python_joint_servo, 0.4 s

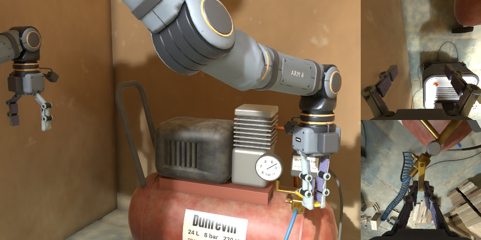R joints 24 31 50 26 -81 -63, 483 -497 376, -4 -3 -100, 69 -72 0, 13. L joints 1 0 107 0 -108 0, 422 217 456, 0 0 -100, 0 -100 0, 106. Torso joints 387. Camera -291 -618 677, 86 47 -19, 48 -88 0
right.servo_j([0.425, 0.543, 0.877, 0.454, -1.413, -1.103])
right.gripper.move(0.013)
left.servo_j([0.021, 0.001, 1.867, 0.000, -1.888, 0.000])
left.gripper.move(0.106)
torso.move(0.387)

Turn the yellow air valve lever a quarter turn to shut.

right.servo_j([0.521, 0.513, 0.752, 0.356, -1.361, -1.513])
right.gripper.move(0.000)
